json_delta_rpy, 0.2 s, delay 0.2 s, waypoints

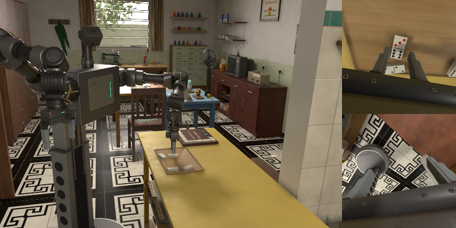R 353 -541 344, 0 0 -100, 0 -100 0, 110. L 474 201 52, 0 0 -100, 51 -86 0, 38. Base. Camera 1114 -1291 734, -39 88 -28, 91 41 2

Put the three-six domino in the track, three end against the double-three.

{"right": {"position": {"x": -0.2, "y": 0.1, "z": 0.0}}, "left": {"position": {"x": 0.4, "y": 1.5, "z": -28.5}, "rotation": {"roll": 0.0, "pitch": 0.0, "yaw": 0.1}}, "base": {"forward": 0.2, "left": 0.0, "turn_left": -0.1}}
